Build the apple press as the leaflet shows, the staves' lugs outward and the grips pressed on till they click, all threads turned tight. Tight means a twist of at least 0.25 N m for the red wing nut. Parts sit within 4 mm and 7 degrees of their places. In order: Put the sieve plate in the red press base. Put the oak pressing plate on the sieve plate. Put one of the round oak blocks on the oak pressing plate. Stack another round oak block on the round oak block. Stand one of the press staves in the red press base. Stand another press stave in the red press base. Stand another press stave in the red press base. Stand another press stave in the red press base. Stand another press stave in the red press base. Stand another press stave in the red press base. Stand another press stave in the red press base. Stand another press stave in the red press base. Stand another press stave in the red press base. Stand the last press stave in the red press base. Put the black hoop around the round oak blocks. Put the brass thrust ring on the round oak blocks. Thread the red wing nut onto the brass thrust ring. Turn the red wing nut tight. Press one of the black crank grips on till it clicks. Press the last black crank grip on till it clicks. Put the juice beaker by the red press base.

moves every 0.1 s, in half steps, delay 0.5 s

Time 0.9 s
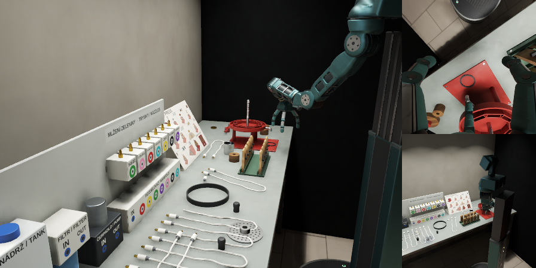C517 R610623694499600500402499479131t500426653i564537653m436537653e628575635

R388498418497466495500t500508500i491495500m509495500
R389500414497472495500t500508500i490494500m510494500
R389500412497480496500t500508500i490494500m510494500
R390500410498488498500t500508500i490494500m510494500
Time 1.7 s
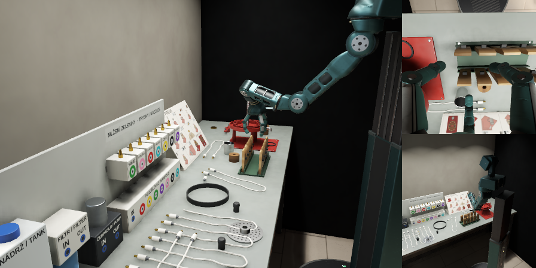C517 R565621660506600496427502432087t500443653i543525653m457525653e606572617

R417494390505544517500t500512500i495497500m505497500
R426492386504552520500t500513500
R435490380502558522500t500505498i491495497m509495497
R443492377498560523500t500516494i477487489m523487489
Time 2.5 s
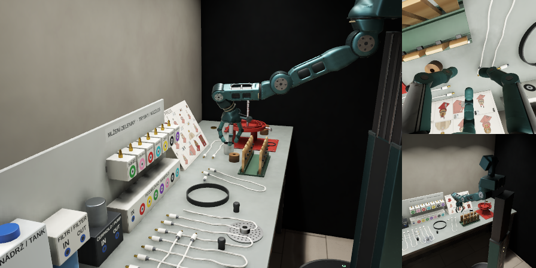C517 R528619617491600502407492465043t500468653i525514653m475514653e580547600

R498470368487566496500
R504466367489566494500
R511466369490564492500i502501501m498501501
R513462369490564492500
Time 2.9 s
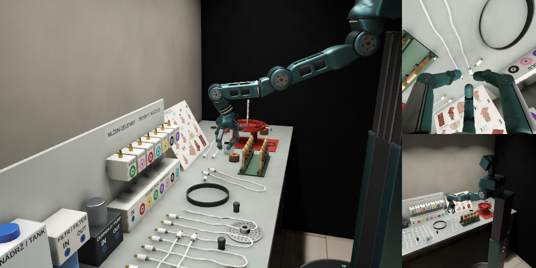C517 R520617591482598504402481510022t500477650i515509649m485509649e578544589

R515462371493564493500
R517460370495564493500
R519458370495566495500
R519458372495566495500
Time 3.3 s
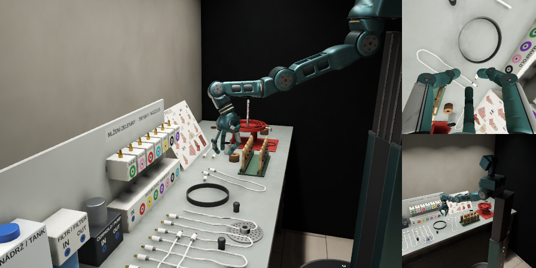C517 R521610563488599505417487554040t500472652i524514652m476514652e578543578

R521460371495564497500
R520458374495560497500
R520458378496556499500
R518458384494554499500
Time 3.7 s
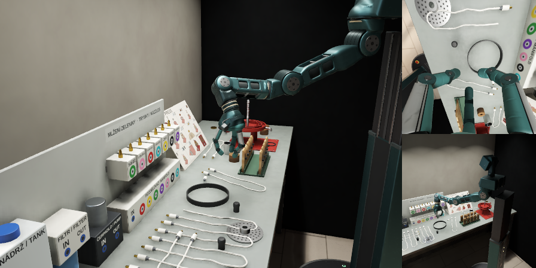C517 R524602536494600505449493585041t500472652i525514653m475514653e582545567

R517464399494546499500
R516470415494538499500
R511480445496524501500
R505490475
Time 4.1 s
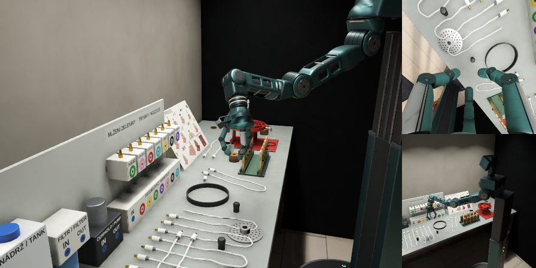C517 R528594510499600504489496599041t500472652i525514653m475514653e586544554

R499498496498502500500
hold
hold
R500504502
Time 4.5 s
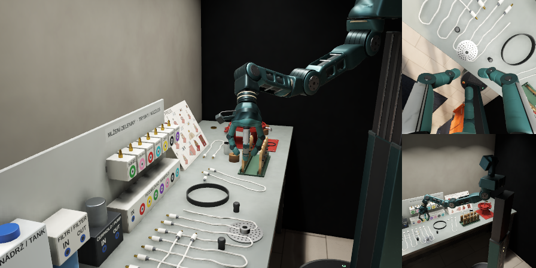C517 R532587492500600501516499599041t500471652i525514653m475514653e589540545

R500512500e500510500
R500522500e500522500
R500532500e500532500
R500540500e500540500
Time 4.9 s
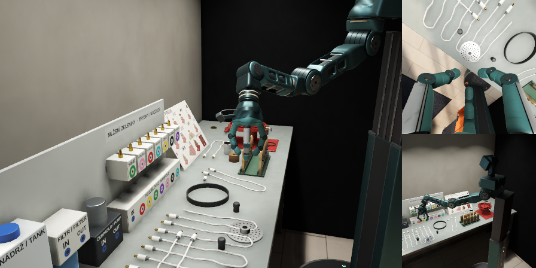C517 R531587492500600500517500599041t500471652i525514653m475514653e589540545

R500550502e500544500
R500552502e502544500
R500542500e500540500
R500538500e500540498
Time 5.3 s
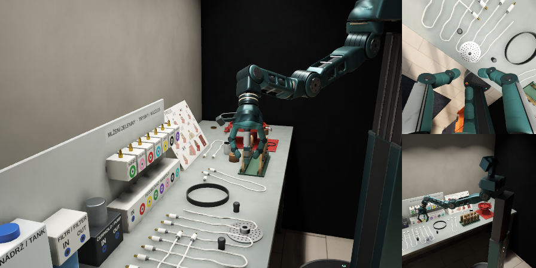C517 R531591492500600500517500599041t500471652i525514653m475514653e589544545

R500538500e500540498
R500540500e500540500
R500538500e500540500
R500538500e500540498
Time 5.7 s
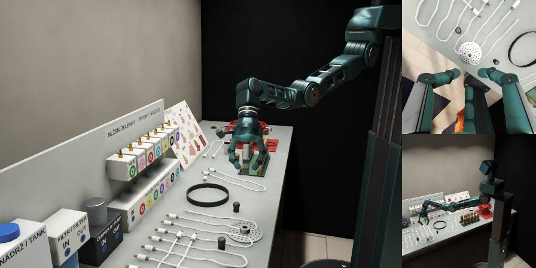C517 R532601492500600500517500599041t500471652i525514653m475514653e589553545

R500542500e500540500
R500538500e500538500
R500536500e500538500
R500536500e500538498
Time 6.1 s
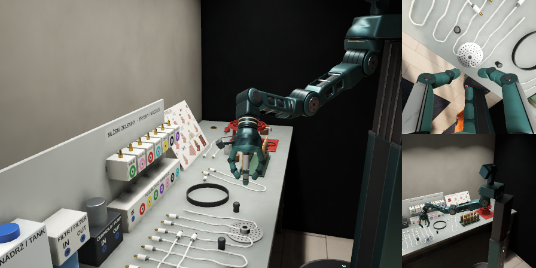C517 R532609492500600500517500599041t500471652i525514653m475514653e589561545

R500540500e500540500
R500542500e500540500
R500540500e500540500
R500540500e500540500
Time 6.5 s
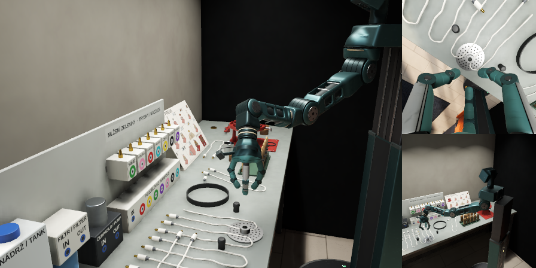C517 R532617492500600500517500599041t500471652i525514653m475514653e589569545

R500540500e500540500
R500538500e500540500
R500538500e500540500
R500540500e500540500
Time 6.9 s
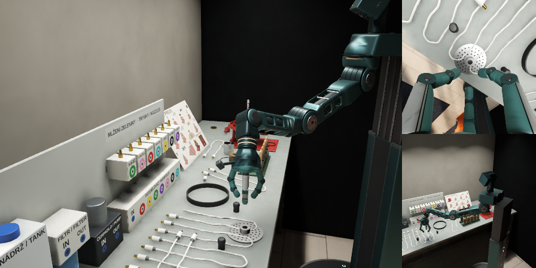C517 R532626492500600500517500599041t500471652i525514653m475514653e589577545

R500538500e500540500
R500538500e500540500
R500534500e500540500
R500528502e498536498
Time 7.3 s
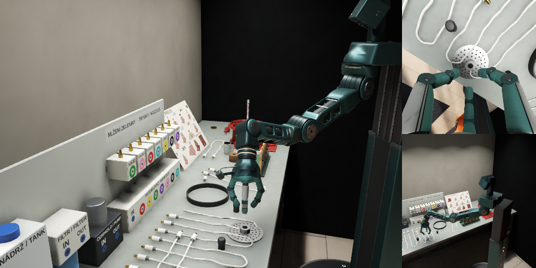C517 R531634492500600500517500599041t500471652i525514653m475514653e589586545

R500516502e500526498
R500506500
hold
hold
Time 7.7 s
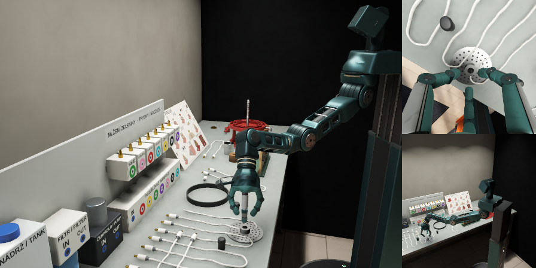C517 R532642492500600500517500599041t500471652i525514653m475514653e589594545

hold
R503520505
R506536511
R506538509502502500500
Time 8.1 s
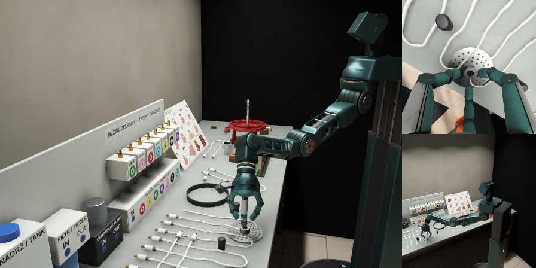C517 R531644492500600500517500599041t500471652i525514653m475514653e589597545

R501526504
R500518500500500500500
R500514500
R500510500
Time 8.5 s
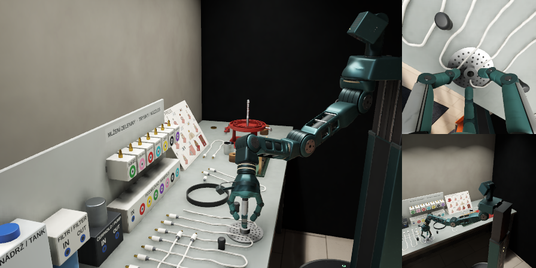C517 R532647493500600500517500599041t500471652i525514653m475514653e590600545

R500508500
hold
hold
hold
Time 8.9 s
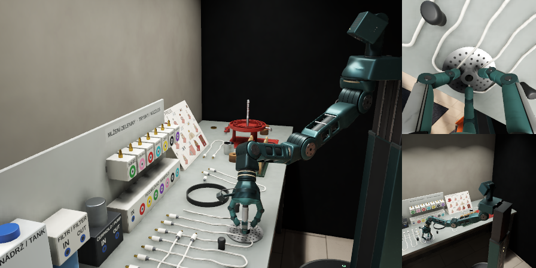C517 R532652493500600500517500598041t500471652i525514653m475514653e591601546

Rt500505500i495497500m505497500
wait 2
Rt500505500i495497500m505497500
Rt500505500i499500500m505497500
Rt500502499i496497498m504498498
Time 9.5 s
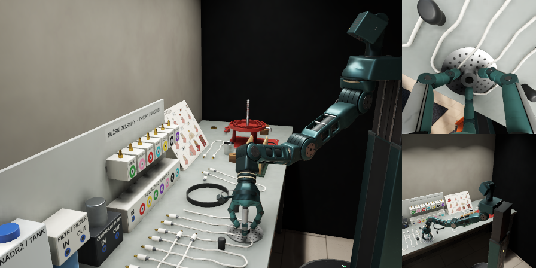C517 R532652493500600500517500598040t500472652i524514653m476514653e591601546

Rt500508496i488493494m512493494
Rt500513493i480489489m518490489
Rt500511495i485491492m514492492
Rm514492493
Ri485491493
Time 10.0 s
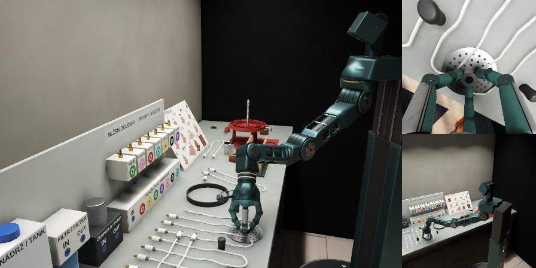C517 R532652493500600500517500598030t500477653i521512653m480511653e591601546

Rt500511495m515491492
Ri484491492
R502498500t500512495m516491492
R506496499i483490492
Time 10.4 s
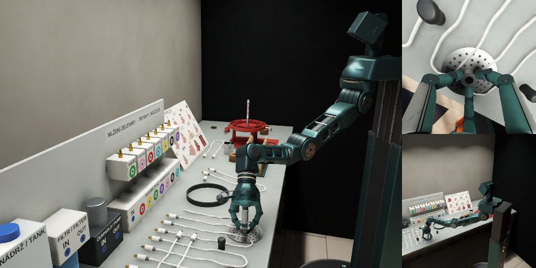C517 R532653493500600500517500598028t500478652i519511652m481511652e591601546

R514494497i483490491m517491491
R521496494t500513494
R529496490i482490491m517490491
R535498489i482489490m518490490
R535498491
R529498492t500514494i481489490m519489490
R519496494t500515493i480488489m519489489
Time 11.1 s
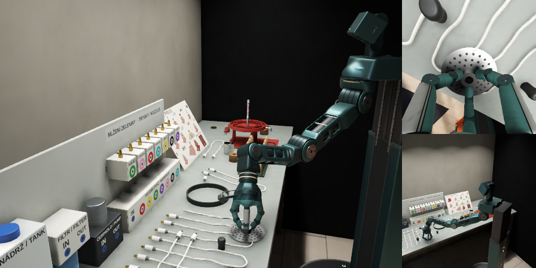C517 R535652492500600500517500598028t500478652i519511652m481511652e592604546

R510498498
hold
hold
R500492500
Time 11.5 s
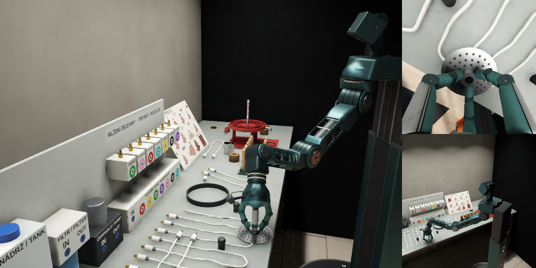C517 R541652490500600500517500598028t500478652i519511652m481511652e597610545

R500484500
R500474500
R496464503
R484442513500506500500
R471422528502512500500
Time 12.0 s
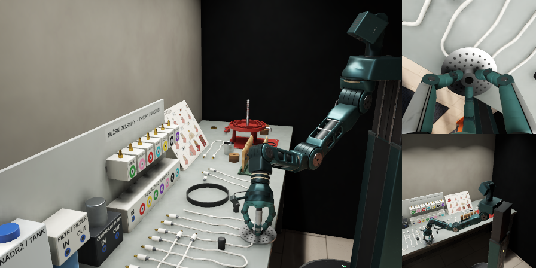C517 R542652490500600500517500598028t500478652i519511652m481511652e597611545

R458400543502518500500
R453390550502522500500
R448384555500524500500
R448384555500524498500
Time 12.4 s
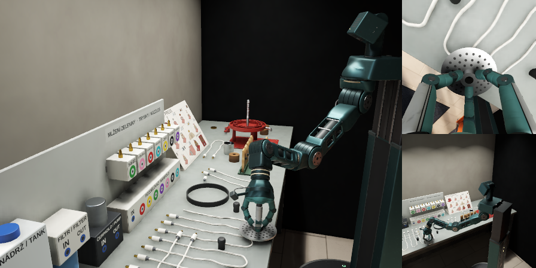C517 R542646490500600500517500598028t500478652i519511652m481511652e595608544

R446384558500526498500
R446382558500528500500
R448386557500530502500
R450390557500530502500
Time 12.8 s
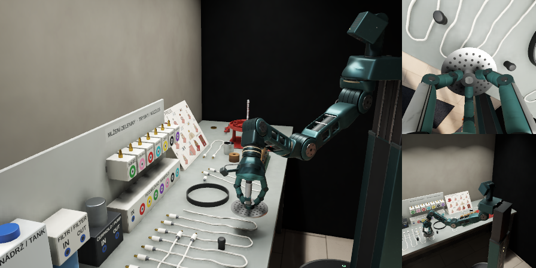C517 R533626499500600501531499595028t500478652i519511652m481511652e588596546

R457404549500530502500
R464422542500526502500
R480454522500516502500
R491482508
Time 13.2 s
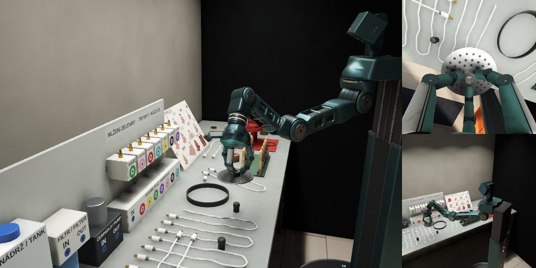C517 R522602510501600500548499588028t500478652i519511652m481511652e580577551

hold
hold
R502498500
R502498502
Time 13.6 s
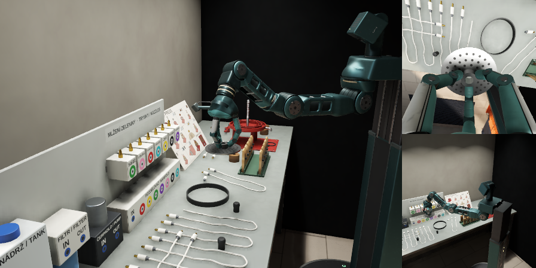C517 R514584520501600500564499577028t500478652i519511652m481511652e577559555

R502494502
R500480500e500482500
R500464500e500464500
R500452500e500454500
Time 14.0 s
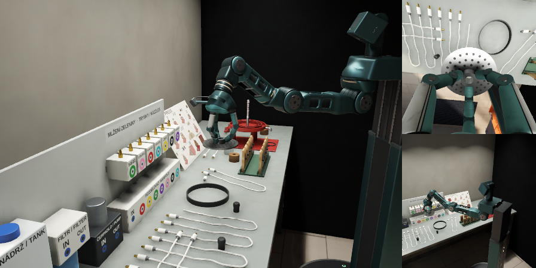C517 R513584520500600500565500576028t500478652i519511652m481511652e577559555

R502454502e500456500
R502462502e498464500
R500480500
hold
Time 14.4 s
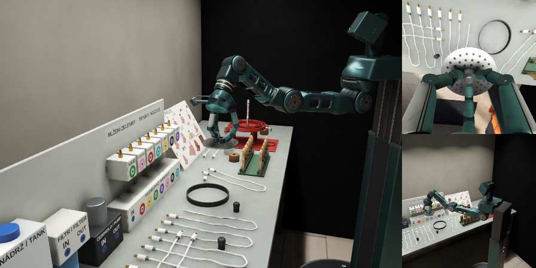C517 R513581520500600500565500576028t500478652i519511652m481511652e577555555

R500498500
hold
hold
hold
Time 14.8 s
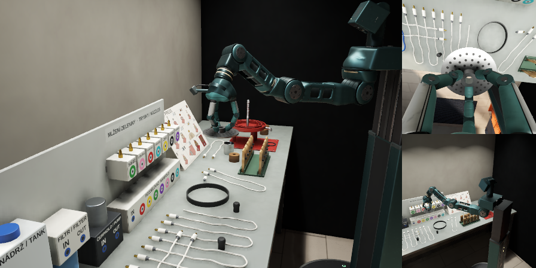C517 R513573520500600500565500576028t500478652i519511652m481511652e577548555

B500500497
B500500491
B500500481
B500500472
R499498504 B500500464
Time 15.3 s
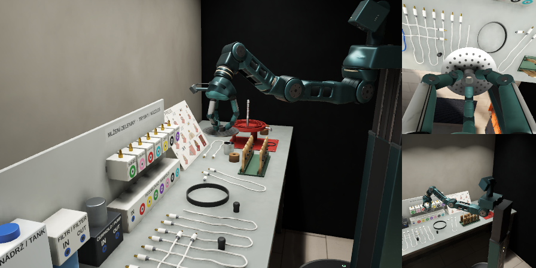C517 R513573520500600500565500576028t500478652i519511652m481511652e577548555

B500500457
R501498504 B500500450
B500500443
R501498502 B500500437
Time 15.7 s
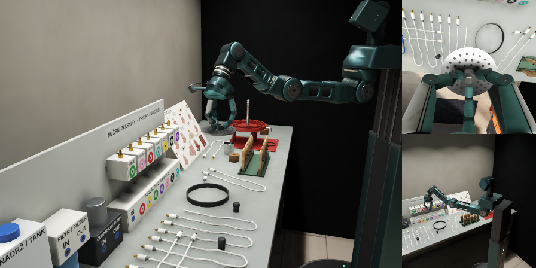C517 R510573528500600501568500573028t500478652i519511652m481511652e576548560

B500500431
B500500426
R502498504 B500500421
B500500418
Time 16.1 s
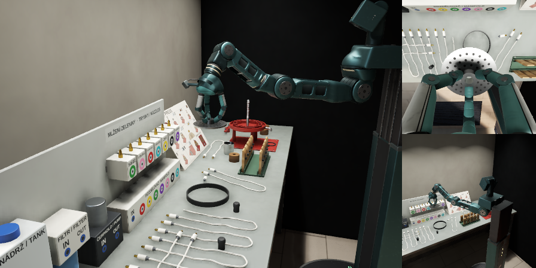C517 R503573551500600501578500563028t500478652i519511652m481511652e573548574

B500500416
B500500413
B500500412
B500500411
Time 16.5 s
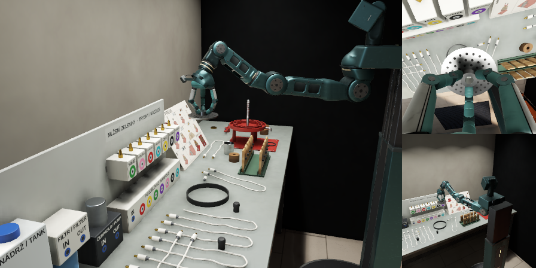C517 R499573588500600500589500545027t500478652i519511652m481511652e572548596

B500500412
B500500413
B500500416
B500500419
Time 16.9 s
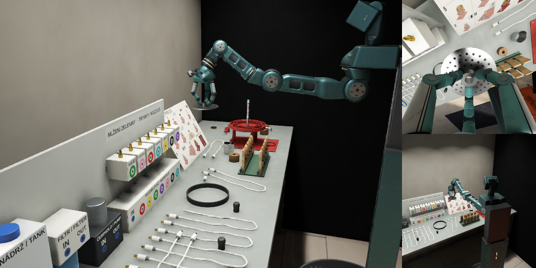C517 R505573632500600500597500522027t500478652i519511652m481511652e577548621

B500500422
B500500427
B500500432
B500500439
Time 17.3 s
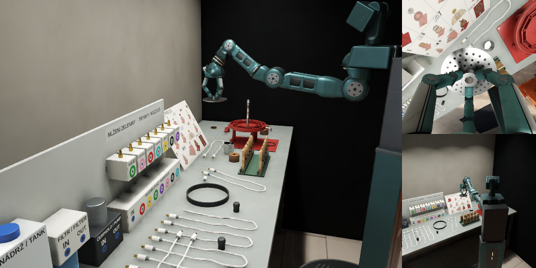C517 R520573673500600500600500498027t500478652i519511652m481511652e588548645

R499498498 B500500445
B500500452
B500500459
R498498498 B500500467
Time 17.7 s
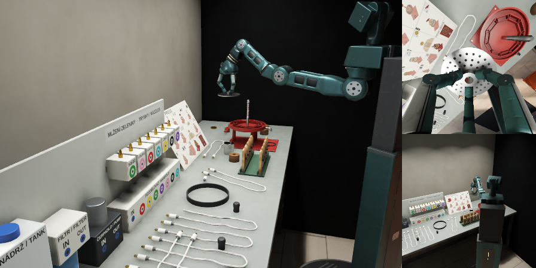C517 R542573704500600500597500477027t500478652i519511652m481511652e602548662

B500500476
R498498496 B500500485
R498498496i480487489m519490490 B500500493
hold
